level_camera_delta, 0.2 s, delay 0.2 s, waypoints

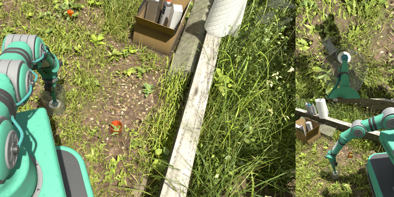R -301 1215 814, 0 100 -1, 99 0 -14, 40. Camera 1257, 12 79 60, 99 -15 0

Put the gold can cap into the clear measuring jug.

R500441500501500500500
